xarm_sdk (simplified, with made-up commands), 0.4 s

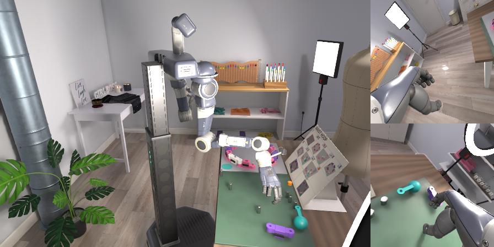R 247 -551 109, 0 1 -100, -18 -98 -1, 49, tips 15 15 124, 24 79 126, 6 79 125, -10 40 66, -21 39 60. L 303 471 212, 0 0 -100, -100 -8 0, 49, tips 15 -15 124, 21 -79 125, 4 -79 125, -12 -79 122, -28 -81 109. Base. Camera -400 -1278 849, 31 87 -38, 94 -35 -4
right.set_servo_cartesian([246.6, -550.6, 109.5, -179.6, 0.1, -10.1])
right.set_gripper_position(432)
right.move_thumb(15.4, 15.0, 124.1)
right.move_index(24.0, 78.9, 125.6)
right.move_middle(6.5, 78.8, 125.0)
right.move_ring(-9.7, 40.2, 65.9)
right.move_little(-21.0, 39.1, 59.7)
left.set_servo_cartesian([302.6, 470.5, 212.1, -180.0, 0.0, -85.3])
left.set_gripper_position(430)
left.move_thumb(15.1, -15.2, 124.3)
left.move_index(21.0, -78.7, 125.4)
left.move_middle(4.1, -78.7, 125.3)
left.move_ring(-12.4, -79.4, 121.6)
left.move_little(-27.6, -81.4, 109.1)
base.move(0.0, 0.0, 0.0)

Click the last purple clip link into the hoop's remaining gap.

right.set_servo_cartesian([207.0, -648.6, 103.4, -179.8, 0.5, -37.9])
right.set_gripper_position(433)
right.move_thumb(15.3, 14.5, 124.5)
right.move_index(23.9, 79.5, 125.6)
right.move_middle(6.5, 78.6, 125.0)
right.move_little(-20.8, 39.2, 59.8)
left.set_servo_cartesian([303.1, 470.5, 211.8, -180.1, 0.0, -85.3])
left.set_gripper_position(432)
left.move_thumb(15.3, -14.7, 124.1)
left.move_index(21.0, -79.0, 125.5)
left.move_middle(4.1, -78.2, 125.4)
left.move_ring(-12.5, -79.2, 121.6)
left.move_little(-27.5, -81.3, 109.1)
